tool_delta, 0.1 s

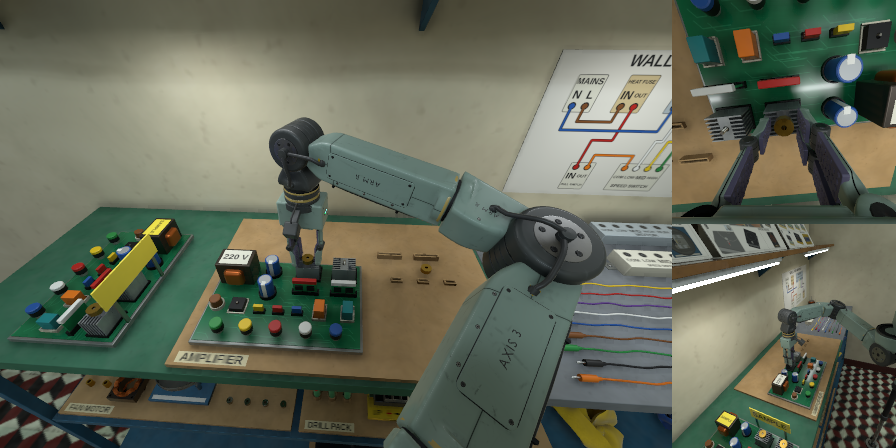R -61 414 423, 0 100 0, -98 0 18, 33. Base. Head 4 38. Camera 505, 0 62 79, 100 0 0

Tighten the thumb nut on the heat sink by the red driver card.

R499500500500500467478 B500500500
